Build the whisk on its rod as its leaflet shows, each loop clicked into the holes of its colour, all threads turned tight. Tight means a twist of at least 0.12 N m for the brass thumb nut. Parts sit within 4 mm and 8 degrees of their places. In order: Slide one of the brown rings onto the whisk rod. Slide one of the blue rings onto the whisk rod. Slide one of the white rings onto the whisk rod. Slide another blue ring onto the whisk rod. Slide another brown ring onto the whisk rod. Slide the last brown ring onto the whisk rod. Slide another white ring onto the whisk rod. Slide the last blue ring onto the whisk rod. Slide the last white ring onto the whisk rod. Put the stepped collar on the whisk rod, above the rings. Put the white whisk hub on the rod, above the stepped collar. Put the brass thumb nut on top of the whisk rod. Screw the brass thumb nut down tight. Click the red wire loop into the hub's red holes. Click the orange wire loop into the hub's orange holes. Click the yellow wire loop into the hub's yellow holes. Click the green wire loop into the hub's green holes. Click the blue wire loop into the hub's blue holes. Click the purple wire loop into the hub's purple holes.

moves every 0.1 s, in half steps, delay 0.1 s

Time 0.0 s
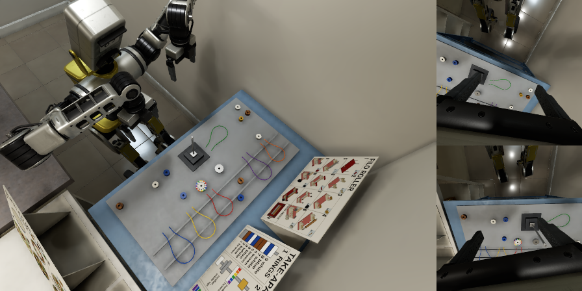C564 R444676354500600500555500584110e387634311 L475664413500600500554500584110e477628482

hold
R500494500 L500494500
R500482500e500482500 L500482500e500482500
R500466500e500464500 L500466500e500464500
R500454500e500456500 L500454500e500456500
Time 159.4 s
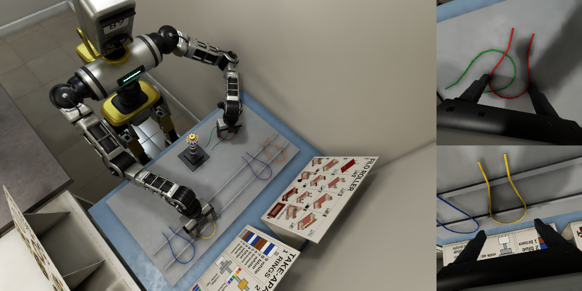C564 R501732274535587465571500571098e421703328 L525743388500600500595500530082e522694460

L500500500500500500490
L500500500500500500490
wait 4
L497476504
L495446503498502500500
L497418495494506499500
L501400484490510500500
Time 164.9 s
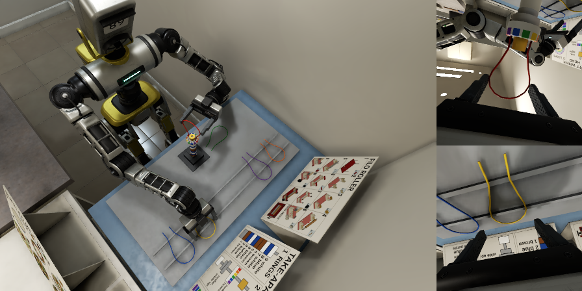C564 R501732274535587465571500571098e421703328 L484676355448499414586500448082e506716462

L500520498
L500526498
L500528498
L502500498504500499500
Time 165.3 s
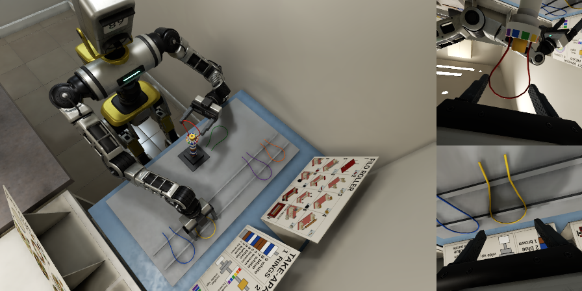C564 R501732275535587464571500571098e421703328 L484676355449496414586499449082e505718463

hold
hold
hold
hold
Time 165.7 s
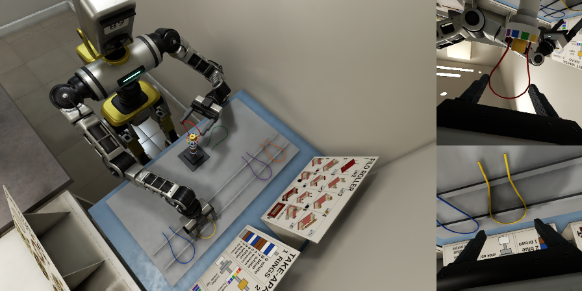C564 R501732274535587465571500571098e421703328 L485676355449498414586499449082e506717462

hold
L498496500504500499500
L498494500
hold
L500496502
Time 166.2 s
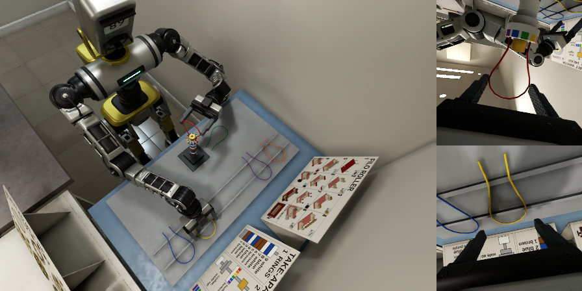C564 R501732274535587465571500571098e421703328 L485676355449500414586499449082e507716462

hold
hold
L500502500
L500504500500500502519
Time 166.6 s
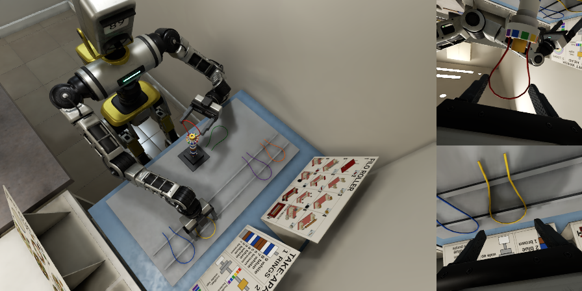C564 R501732274535587465571500571098e421703328 L485676355449500414586499449082e507716462

hold
hold
hold
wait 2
L511492518
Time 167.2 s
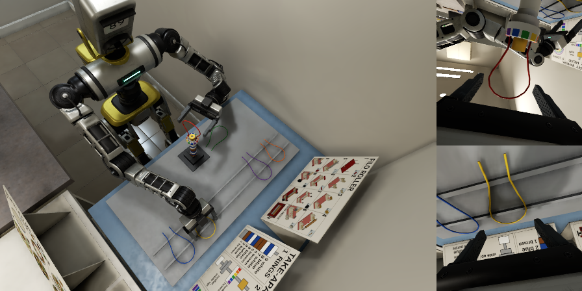C564 R501732274535587465571500571098e421703328 L485676355449499414586500449101e507716462

L525484539500500500497
L540480555502500500500
L555482553504496501500
L576504517512488500500
